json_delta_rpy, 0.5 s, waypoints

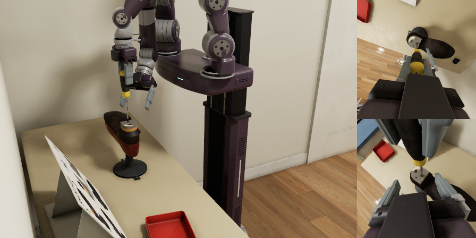R 341 46 278, 54 45 -71, 64 -77 0, 94. L 374 54 385, 0 1 -100, 9 -100 -1, 29. Base. Camera 897 1265 795, -48 -78 -40, -85 53 -1

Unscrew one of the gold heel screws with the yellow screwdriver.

{"right": {"position": {"x": 0.3, "y": 0.3, "z": 0.0}}, "left": {"position": {"x": 2.8, "y": -2.6, "z": -1.5}, "rotation": {"roll": -0.7, "pitch": -0.2, "yaw": 68.5}, "grip": 0.00}, "base": {"forward": 0.1, "left": 0.1, "turn_left": 0.0}}
